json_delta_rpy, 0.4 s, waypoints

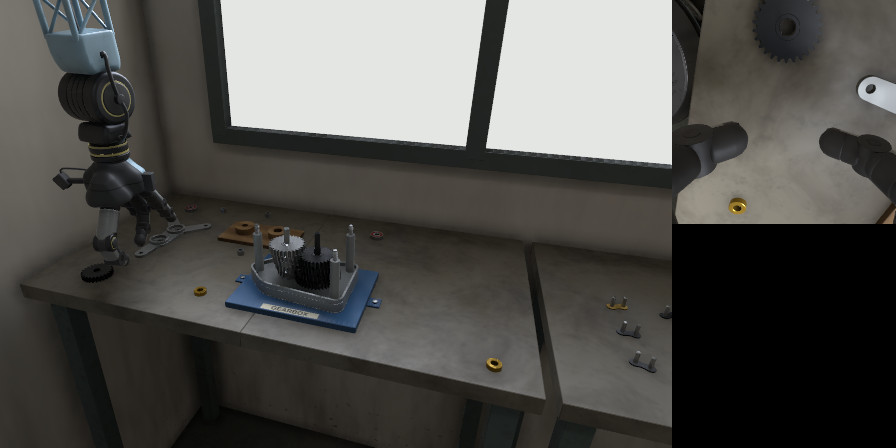R 317 504 57, 1 1 -100, 65 76 1, 52, tips 0 -39 163, 30 124 157, 0 36 166, -30 124 158. Camera 147 -300 463, 57 70 -43, 78 -63 1

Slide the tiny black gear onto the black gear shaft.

{"arm": {"position": {"x": -53.0, "y": 52.9, "z": -16.3}, "rotation": {"roll": 0.1, "pitch": -0.2, "yaw": 4.2}, "grip": 0.36, "thumb": {"thumb_x": 0.0, "thumb_y": -1.7, "thumb_z": 0.4}, "index": {"index_x": 0.0, "index_y": 0.2, "index_z": -0.8}, "middle": {"middle_x": 0.0, "middle_y": 1.4, "middle_z": -0.7}, "ring": {"ring_x": 0.0, "ring_y": 1.5, "ring_z": -0.9}}}
